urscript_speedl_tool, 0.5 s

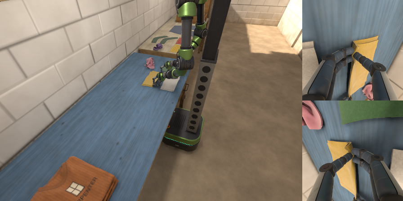R 104 893 1465, -52 83 21, 77 56 -31, 0, tips 0 -9 145, 12 6 146, -12 6 146. L 20 893 1256, -52 83 21, -77 -56 32, 0, tips 0 10 146, 12 -5 146, -12 -5 147. Base. Camera 1725, -1 67 75, 100 2 0

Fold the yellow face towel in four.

speedl(in_tool([0.001, 0.001, 0.000, 0.01, 0.00, 0.00]), a=5) # right
rq_move(255) # right
set_thumb([0.000, -0.007, 0.002]) # right
set_index([0.000, 0.006, 0.002]) # right
set_middle([0.000, 0.006, 0.001]) # right
speedl(in_tool([0.000, -0.002, 0.000, -0.01, 0.00, 0.00]), a=5) # left
rq_move(255) # left
set_thumb([0.000, 0.007, 0.002]) # left
set_index([0.000, -0.008, 0.002]) # left
set_middle([0.000, -0.008, 0.002]) # left
set_base([0.000, 0.000, 0.000])
